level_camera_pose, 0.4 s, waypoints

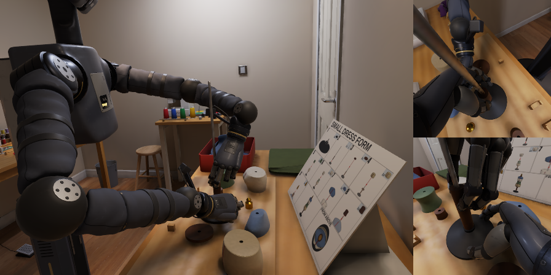R 9 436 773, -8 74 67, 97 -9 23, 71, tips 20 3 124, 24 88 125, 8 89 125, -10 40 65, -21 39 58. L 5 342 802, -27 92 30, 33 -20 92, 30, tips 15 -24 124, 24 -69 125, 6 -69 125, -10 -41 63, -21 -39 58. Base. Camera 1270, -2 25 97, 100 8 0
R502609443492574567597491523071t500500500i500500500m500500500r500500500l500500500 L501585450473592530533480592030t500500500i500500500m500500500r500500500l500500500 B500500500

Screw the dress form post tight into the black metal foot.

R502611443491574566597492523068t495503500m498499500 L502585451460592501457480588030i500501500r500501502l500500501
